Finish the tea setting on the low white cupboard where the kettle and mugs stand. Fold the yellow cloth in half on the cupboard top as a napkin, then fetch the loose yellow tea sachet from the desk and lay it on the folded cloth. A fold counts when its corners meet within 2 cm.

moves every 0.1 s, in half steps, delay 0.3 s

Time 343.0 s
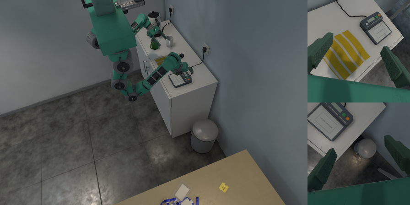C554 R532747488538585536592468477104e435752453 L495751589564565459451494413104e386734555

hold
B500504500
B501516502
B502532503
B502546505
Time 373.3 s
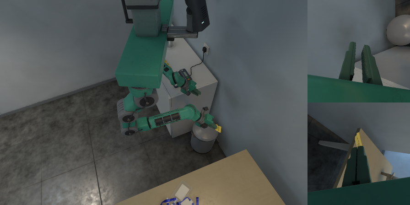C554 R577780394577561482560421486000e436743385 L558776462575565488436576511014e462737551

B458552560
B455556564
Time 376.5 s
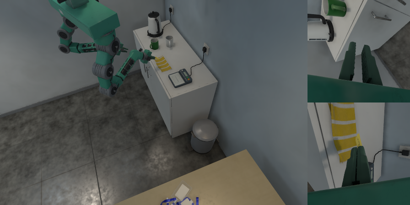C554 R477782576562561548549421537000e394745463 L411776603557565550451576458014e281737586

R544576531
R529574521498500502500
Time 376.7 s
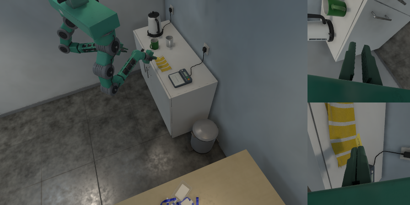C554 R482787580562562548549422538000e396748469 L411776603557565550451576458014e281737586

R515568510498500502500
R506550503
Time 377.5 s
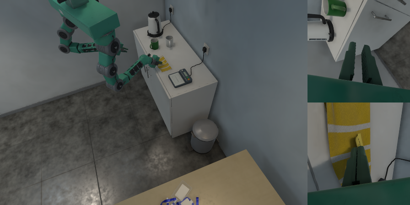C554 R490807586561564546551423539000e400751478 L411776603557565550451576458014e281737586

R504496503
R502496502
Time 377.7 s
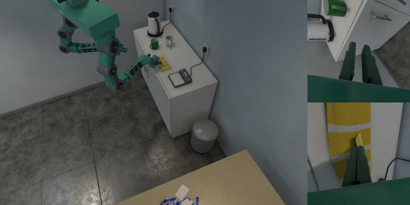C554 R490807586561564547551423539000e400751478 L411776603557565550451576458014e281737586

R498494500
R494492497
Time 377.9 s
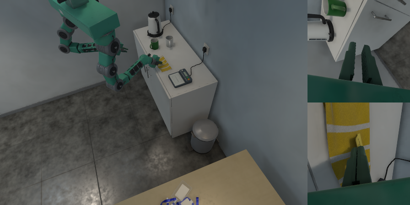C554 R491807586561564547551423539003e401751479 L411776603557565550451576458014e281737586

R489488492
R484480487
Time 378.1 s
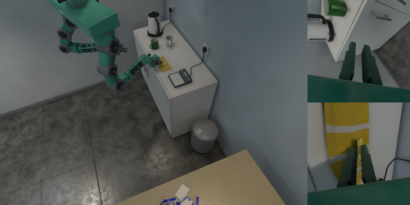C554 R491806586561564546551423539012e401751479 L411776603557565550451576458014e281737586

R477466480
R469452477
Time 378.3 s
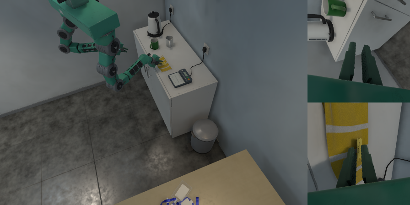C554 R490806586561564547551423539012e400751478 L411776603557565550451576458014e281737586

R462438472
R458426471
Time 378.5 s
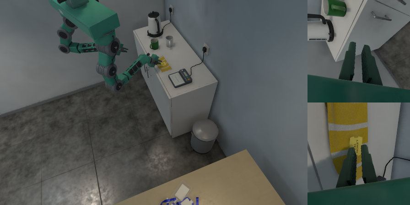C554 R488803584561564546551423539012e399750476 L411776603557565550451576458014e281737586

R460416471
R464414472
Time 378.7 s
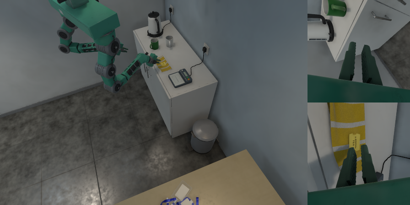C554 R485798582561564547551423539012e397749473 L411776603557565550451576458014e281737586

R468416475
R469420477
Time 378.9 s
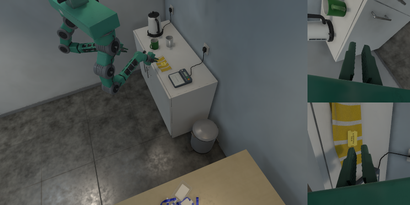C554 R480790578561564547551423539012e395747468 L411776603557565550451576458014e281737586

R474434482
R482450487
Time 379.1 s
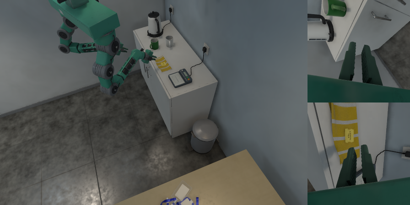C554 R476779575561564547551423539012e393744462 L411776603557565550451576458014e281737586

R491474495
R498490498
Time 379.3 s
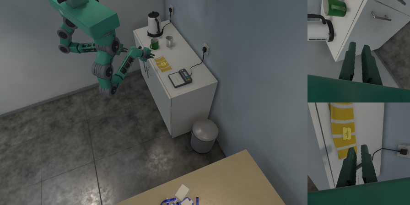C554 R473771573561564547551423539012e393742459 L411776603557565550451576458014e281737586

hold
R500500500
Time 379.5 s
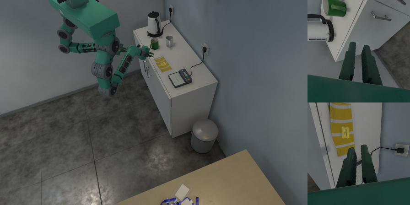C554 R472768572561564547551423539012e393741458 L411776603557565550451576458014e281737586

hold
hold
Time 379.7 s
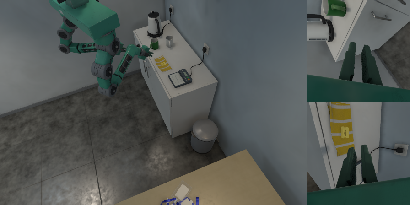C554 R472768572561564547551423539012e393741458 L411776603557565550451576458014e281737586

hold
hold
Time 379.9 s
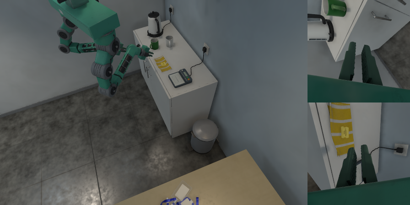C554 R472768572561564547551423539012e393741458 L411776603557565550451576458014e281737586

hold
hold
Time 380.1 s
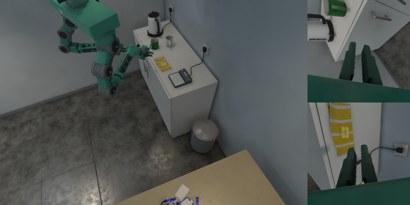C554 R472768572561564547551423539012e393741458 L411776603557565550451576458014e281737586

hold
hold
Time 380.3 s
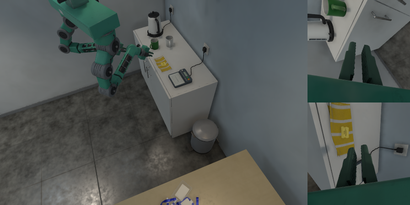C554 R472768572561564547551423539012e393741458 L411776603557565550451576458014e281737586

done
